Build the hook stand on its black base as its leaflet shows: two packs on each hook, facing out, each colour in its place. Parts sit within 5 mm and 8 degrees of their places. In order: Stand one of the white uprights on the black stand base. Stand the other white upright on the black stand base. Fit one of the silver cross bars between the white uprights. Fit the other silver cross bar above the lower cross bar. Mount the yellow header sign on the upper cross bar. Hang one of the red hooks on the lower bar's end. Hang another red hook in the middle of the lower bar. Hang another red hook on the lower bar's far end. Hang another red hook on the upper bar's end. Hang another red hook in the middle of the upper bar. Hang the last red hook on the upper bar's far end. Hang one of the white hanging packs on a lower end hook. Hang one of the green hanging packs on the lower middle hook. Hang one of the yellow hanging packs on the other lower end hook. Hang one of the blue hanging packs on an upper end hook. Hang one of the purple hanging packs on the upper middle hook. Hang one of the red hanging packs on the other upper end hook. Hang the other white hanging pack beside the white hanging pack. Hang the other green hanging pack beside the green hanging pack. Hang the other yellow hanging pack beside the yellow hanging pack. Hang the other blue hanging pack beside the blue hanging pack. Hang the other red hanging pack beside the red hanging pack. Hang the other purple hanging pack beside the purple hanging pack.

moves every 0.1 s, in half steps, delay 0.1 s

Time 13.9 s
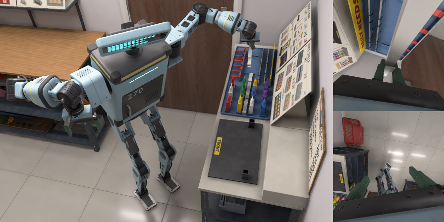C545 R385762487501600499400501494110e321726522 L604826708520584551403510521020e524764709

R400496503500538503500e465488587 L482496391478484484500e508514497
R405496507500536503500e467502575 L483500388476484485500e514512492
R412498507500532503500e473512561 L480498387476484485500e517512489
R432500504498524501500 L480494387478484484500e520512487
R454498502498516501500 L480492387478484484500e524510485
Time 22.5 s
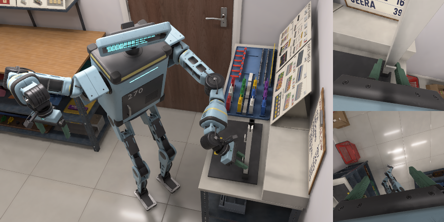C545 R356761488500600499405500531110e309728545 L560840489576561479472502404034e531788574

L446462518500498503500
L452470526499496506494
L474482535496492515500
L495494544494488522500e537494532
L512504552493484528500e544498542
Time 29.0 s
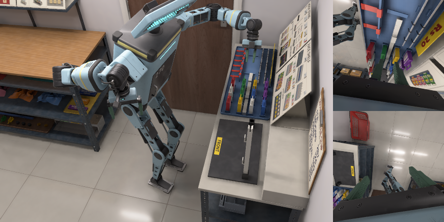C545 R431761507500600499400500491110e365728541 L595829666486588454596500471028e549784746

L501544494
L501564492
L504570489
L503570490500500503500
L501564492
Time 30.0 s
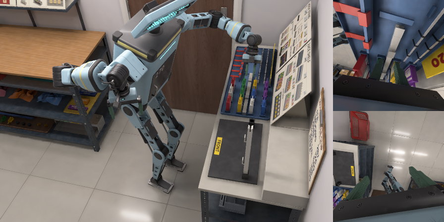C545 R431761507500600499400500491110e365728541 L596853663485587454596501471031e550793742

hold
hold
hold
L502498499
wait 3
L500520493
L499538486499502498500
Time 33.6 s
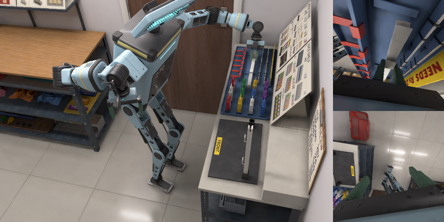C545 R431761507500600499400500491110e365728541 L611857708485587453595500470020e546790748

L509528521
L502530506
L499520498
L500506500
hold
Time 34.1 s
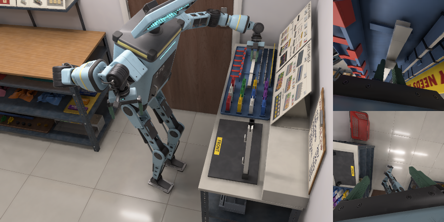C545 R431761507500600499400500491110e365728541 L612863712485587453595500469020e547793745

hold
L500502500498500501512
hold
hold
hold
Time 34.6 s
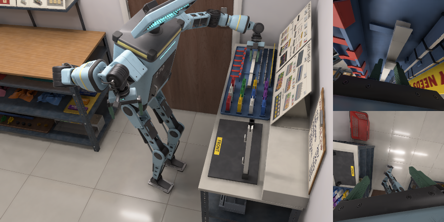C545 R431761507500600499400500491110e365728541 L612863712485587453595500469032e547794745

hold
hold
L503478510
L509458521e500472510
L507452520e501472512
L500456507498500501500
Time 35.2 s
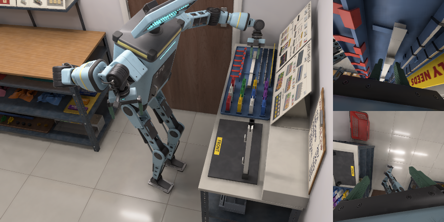C545 R431761507500600499400500491110e365728541 L613857715485587453595500470032e547791746

L491456484498500504500
L483454461495500506500
L474460442493500508500
L469470436492500506500
L470486427490500503500
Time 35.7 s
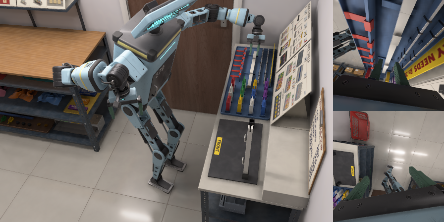C545 R431761507500600499400500491110e365728541 L609846706481584449595503470032e546786749

L474496422489500498500
L483498428489500498500
L490500440492500499500
L491514449494500499500
L491530454496500501500
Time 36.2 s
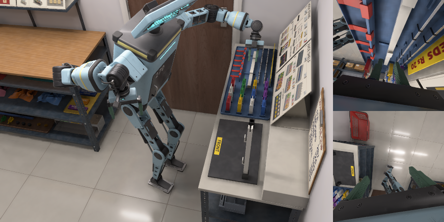C545 R431761507500600499400500491110e365728541 L604845689481580443595500470032e545787750

L491536464
L492532476
L495518486
hold
hold
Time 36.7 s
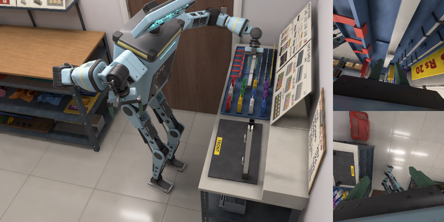C545 R431761507500600499400500491110e365728541 L602853681481579441595500469032e546792747

L498516491501500502500
L494534479
L491542472501500502500e508516481
L492540473
L493532475
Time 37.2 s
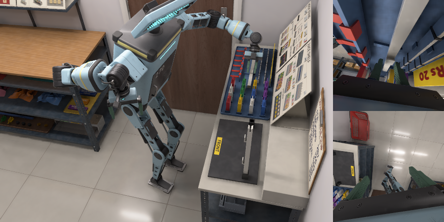C545 R431761507500600499400500491110e365728541 L601859676480579442595501470032e547795745

L493528480
L497514490
hold
hold
L498500501500500500468
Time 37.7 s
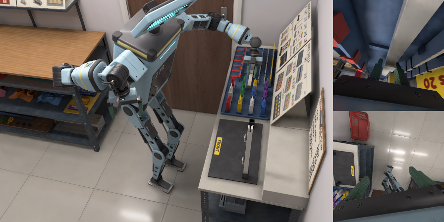C545 R431761507500600499400500490110e365728541 L600864673480579442595501470032e548797742

hold
hold
hold
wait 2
L500472500
L500442500
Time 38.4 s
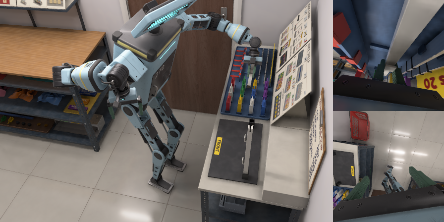C545 R431761507500600499400500491110e365728541 L600864673480579442595501470020e548797742

L503412500
L500398500
L499390496502502499500
L497394490502504496500
L497412477506508491500
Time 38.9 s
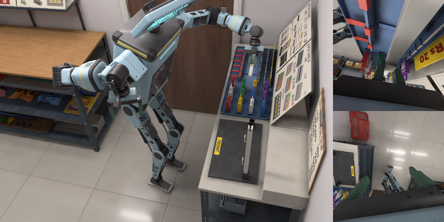C545 R431761507500600499400500491110e365728541 L600841673481579442595501470020e547789747

L497434462511514484500
L496462448511518479500
L495480441513520475500
L496492438515522474500e528500461
L496494438515522474500
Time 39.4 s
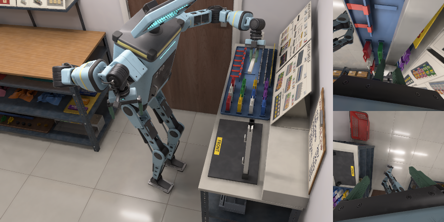C545 R431761507500600499400500491110e365728540 L599827663486586450591491459020e552786742

L494494436514520472500
L493492435514520472500
L492494433514522472500
L492492433515522474500
L491492432515520474500
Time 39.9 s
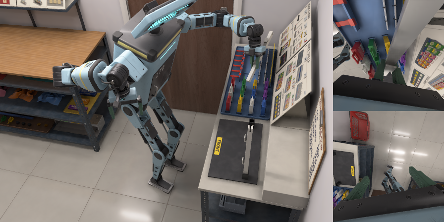C545 R431761507500600499400500491110e365728541 L598825646499593464576477439020e560787729

L490490430514520472500
L484488426514520472500
L482484423514520472500
L478482421513520470500
L475480421511520472500e512484426
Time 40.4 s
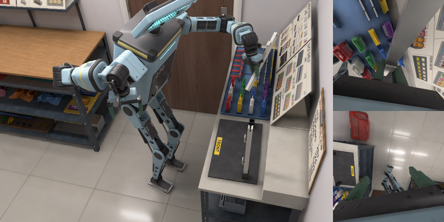C545 R431761507500600499400500491110e365728541 L595822625520595477553470421020e566787710

L473482428512520473500e508480428
L477484437514520472500
L478490444514522472500
L480488450512522473500
L482490456514522472500
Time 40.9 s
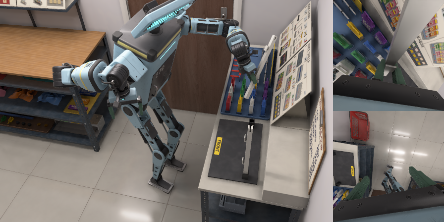C545 R431762507500600499400500491110e365728541 L589818606540590482528469409020e568783691

L483492458514522472500
L484494459515522474500
L485494461515522474500
L486494465513520475500
L486494468513520475500e495482466
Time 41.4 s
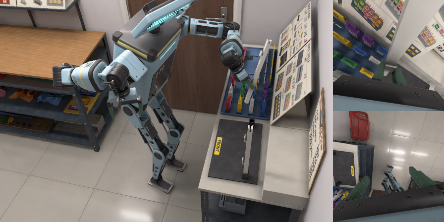C545 R431761507500600499400500491110e365728541 L585817595558580484502479402020e567780679

L486494468514522472500
L485496466513522475500
L486500468513520478500
L493508470511518479500
L499526468508514484500
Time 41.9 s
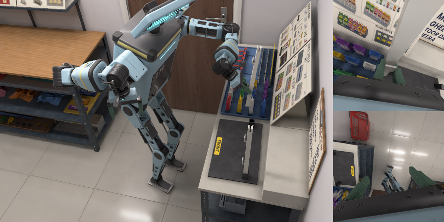C545 R431761507500600499400500491110e365728541 L581816586572567481479494402020e565777670

L506542468504508489500
L508546474
L507538482500502497500e491514484
L504520492
L499504498
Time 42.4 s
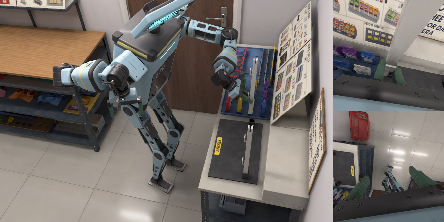C545 R431761507500600499400500491110e365728541 L583826579576561479472501404020e562781664

hold
hold
L503504480
L504508462501500502500
L501510459
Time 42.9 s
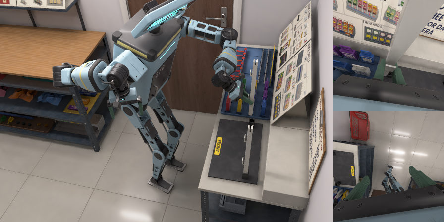C545 R431761507500600499400500491110e365728541 L583827577576561478472501404020e561781662

L501506469
L499506483
L499506496
L500506500
L501506502
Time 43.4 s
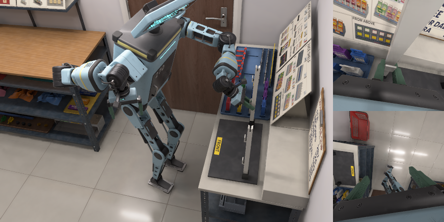C545 R431761507500600499400500491110e365728541 L583829570576562478472501404020e558783656

L500506500
L500508500
L498510501
L498512501
L498510501
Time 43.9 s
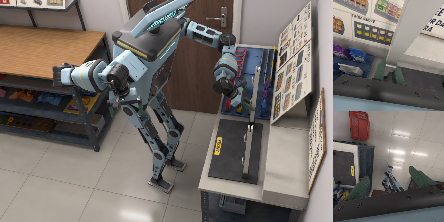C545 R431761507500600499400500491110e365728541 L584831570576562478472501404020e558784656

hold
hold
L498510501
L498522501e496506495
L498534501e496510495
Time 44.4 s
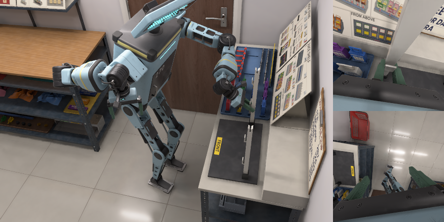C545 R431761507500600499400500491110e365728541 L584833570576562478472501404020e558785656

L498536501
L498534501
L497522502
L497512502
hold
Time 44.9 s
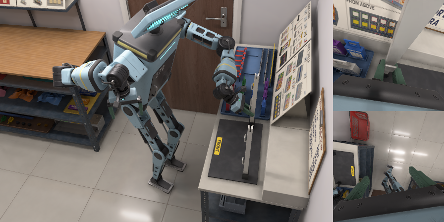C545 R431761507500600499400500491110e365728541 L584841570576561478472501404020e556789655

hold
L498504501501500502514
hold
L498500501
hold
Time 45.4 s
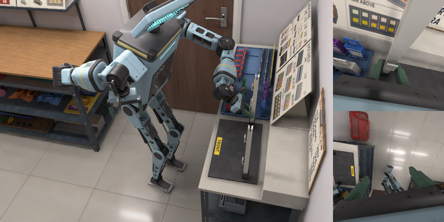C545 R431761507500600499400500491110e365728541 L583842570576562478472501404034e556790655

hold
hold
L479484506
L455468514
L447460526503502500500e511478512
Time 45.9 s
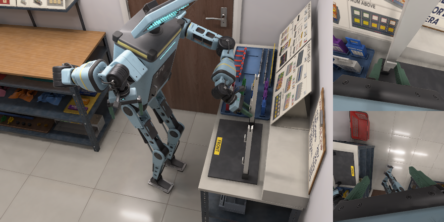C545 R431761507500600499400500491110e365728541 L580840571575562478471501404034e556789656

L453462541505504504487e518476524
L476472564509508508500e530478550
L497486585514512512500e539478578
L513492600517516512500e539476598
L518492607518518514500e535474612
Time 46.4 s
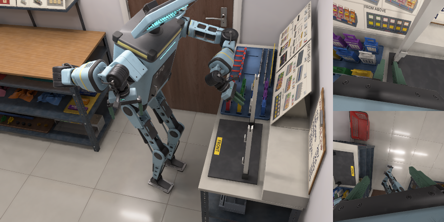C545 R431762507500600499400500490110e365728541 L572833585571567478465505406021e563784666

L518496609519520515500e527474618
L519496611519520515500e518472619
L519496611519520515500e508472622
L519494611518520517500e496472624
L519494611516522515500e487472625
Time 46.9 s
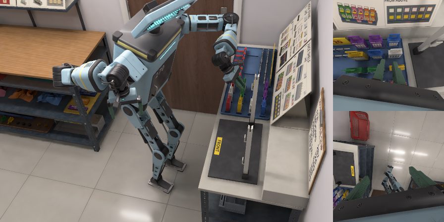C545 R431761507500600499400500491110e365728541 L576831617554581479446514417021e569777698

L521496610515524514500e476476624
L521498610515524514500
L521496607512524513500
L520500603508526511500
L521500597506528508500
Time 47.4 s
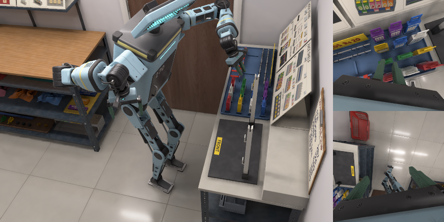C545 R431761507500600499400500491110e365728541 L581830646538590478427515433021e561771731

L516502601505526506500
L515502606505522506500
L512504609505518506500
L512504612506516505500
L510504613506516505500
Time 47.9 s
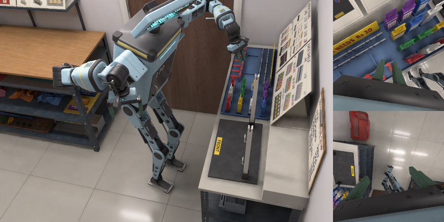C545 R431761507500600499400500491110e365728541 L585830674528593475414512450021e542770756

L509504611505516504500
L510504613507514502500
L509502611507514502500e438506537
L509502604505512504500
L507502592505510504500
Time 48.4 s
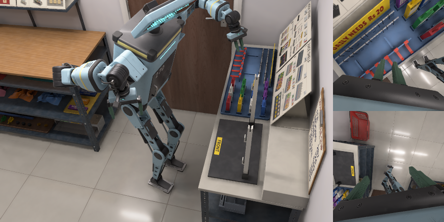C545 R431762507500600499400500491110e365728541 L587831704521595476408511463021e522770770

L504504572505508504500
L503502548504506502500
L501500524
hold
hold
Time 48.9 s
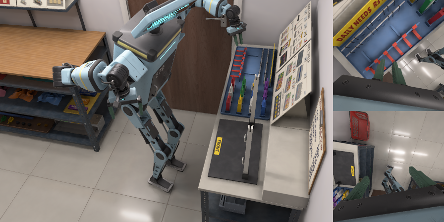C545 R431761507500600499400500491110e365728541 L587832718518596477406510468021e514770773

hold
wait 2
B502496494
B505489484
B507482473
B510476464
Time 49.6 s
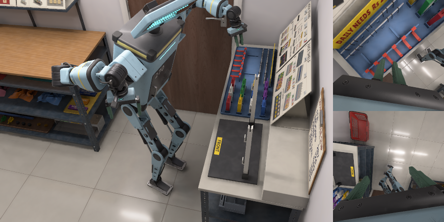C545 R428761506500600499400500493110e363728540 L589832714518596476405510470021e517770769

B512471456
B513467452
B513466450
L500500500 B513467451
B512470455
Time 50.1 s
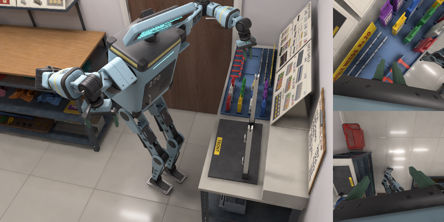C545 R406761495500600499400500507110e344728538 L595832677514596474402510484021e533770739

B510474461
B508481470
B505488480
B502495491
hold
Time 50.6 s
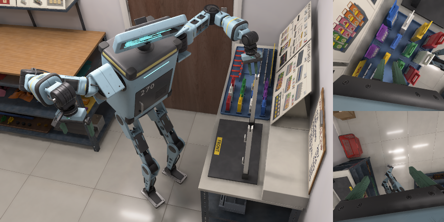C545 R381762487500600499402500521110e329728540 L595831640510596473401510499021e543770714

hold
hold
hold
hold
hold
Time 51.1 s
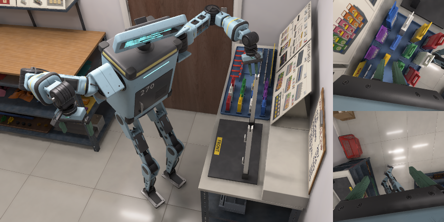C545 R380761488500600499402500522110e328728540 L595832639510596473401510499021e543770714

hold
L509508526506508501500
L520514553510516503500
L531522577514522505500
L537526592516524505500
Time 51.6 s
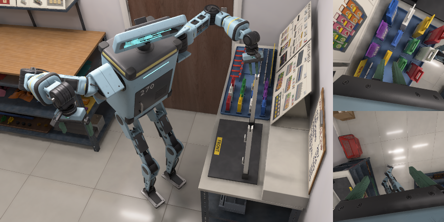C545 R380761487500600499403500522110e328728540 L596833642509596475401510504021e542770714

L543528596514522505500
L547528592511516504500
L548530589510512503500e510506493
L546532583510512503500e516510488
L539528571510510503500
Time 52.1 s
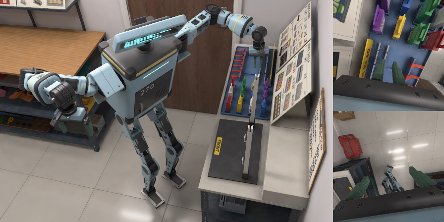C545 R380761487500600499403500522110e328728540 L608841669500599486403503524021e543769713

L528528554508506501500
L518540534506504501500
L512550519504504502500
L506550505503502500500
L502540499
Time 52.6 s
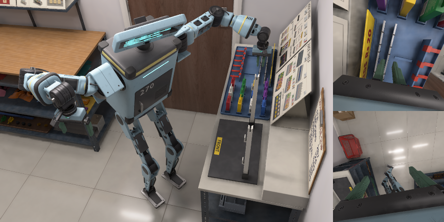C545 R380762487500600499402500522110e328728540 L615851682496600491405499530021e548770709

L499522498
hold
hold
hold
L500520500
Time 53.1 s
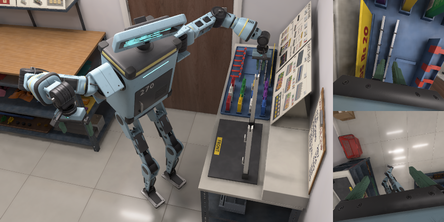C545 R380761487500600499403500522110e328728540 L615856682497600492405499530021e550771707

L500540497499500498500
L500542497
L499534498
L499520498
hold
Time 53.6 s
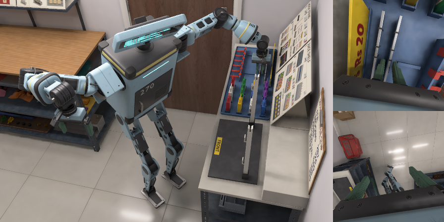C545 R380761487500600499403500522110e328728540 L615863682497600492405500530021e552771705

hold
L500500500500500500479
hold
hold
hold
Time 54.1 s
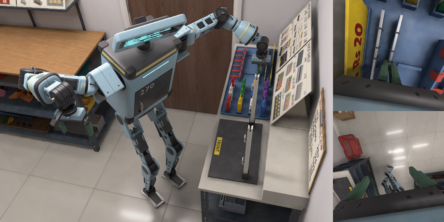C545 R380761487500600499403500522110e328728540 L615865681498600492405500530006e553771704

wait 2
L500470500
L500438500
L498410497
L495398486e475500527
L488402461
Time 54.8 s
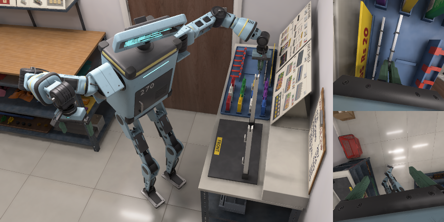C545 R380761487500600499402500522110e328728540 L615854681498600491405500530005e549770708

L482418436
L476434415
L472450403
L470458397
L465460398
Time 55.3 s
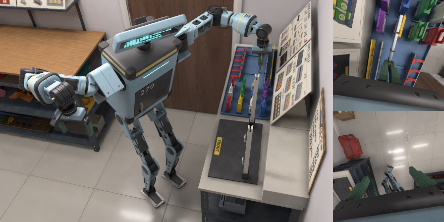C545 R380761487500600499403500522110e328728540 L610833663498600492405500530005e548769709

L462460401
L459462403
L456464403498500501500
L452466403
L446468406500500500500
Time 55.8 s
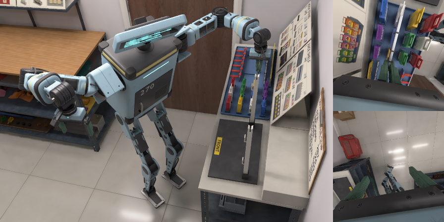C545 R380761487500600499403500522110e328728540 L600823636497600491404500530005e555769702

L443470408
L437472410500500500500
L431476412
L426482418e528488448
L421484422e528486441
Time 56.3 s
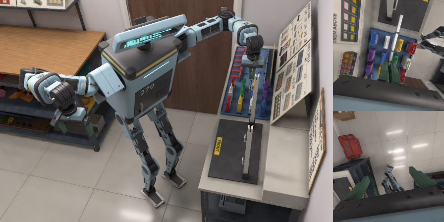C545 R380761487500600499402500522110e328728540 L584815611498600491404500529005e564768689

L419486423e527486437
L418494424
L421496419500500500500
L427500414
L433504408e519490395
